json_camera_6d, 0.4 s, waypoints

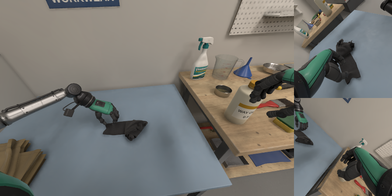R 299 19 286, -7 59 80, -35 -77 54, 30, tips 15 24 124, 21 69 125, 4 69 125, -13 70 122, -28 72 109. L -193 125 572, 3 78 63, -100 7 -4, 28, tips 15 -25 125, 21 -68 126, 4 -69 126, -13 -69 121, -27 -71 109. Base. Head 14 33. Camera 1316, -3 -77 -63
{"right": {"position": [0.299, 0.019, 0.286], "rotation": [-0.934, 0.246, -0.260, -0.352, -0.766, 0.538], "gripper": 0.030, "thumb": [0.015, 0.024, 0.124], "index": [0.021, 0.069, 0.125], "middle": [0.004, 0.069, 0.125], "ring": [-0.013, 0.070, 0.122], "little": [-0.028, 0.072, 0.109]}, "left": {"position": [-0.193, 0.125, 0.572], "rotation": [0.078, 0.622, -0.779, -0.997, 0.069, -0.044], "gripper": 0.028, "thumb": [0.015, -0.025, 0.125], "index": [0.021, -0.068, 0.126], "middle": [0.004, -0.069, 0.126], "ring": [-0.013, -0.069, 0.121], "little": [-0.027, -0.071, 0.109]}, "base": [0.000, 0.000, 0.000], "head": [0.244, 0.574]}

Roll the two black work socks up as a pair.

{"right": {"position": [0.299, 0.019, 0.286], "rotation": [-0.934, 0.246, -0.260, -0.352, -0.766, 0.538], "gripper": 0.030, "thumb": [0.015, 0.024, 0.124], "index": [0.021, 0.069, 0.125], "middle": [0.004, 0.070, 0.125], "ring": [-0.013, 0.070, 0.122], "little": [-0.027, 0.073, 0.109]}, "left": {"position": [-0.173, 0.114, 0.569], "rotation": [0.034, 0.625, -0.780, -0.999, 0.033, -0.016], "gripper": 0.036, "thumb": [0.015, -0.019, 0.125], "index": [0.021, -0.074, 0.126], "middle": [0.004, -0.075, 0.126], "ring": [-0.013, -0.075, 0.121], "little": [-0.027, -0.077, 0.109]}, "base": [0.000, 0.000, 0.000], "head": [0.244, 0.574]}
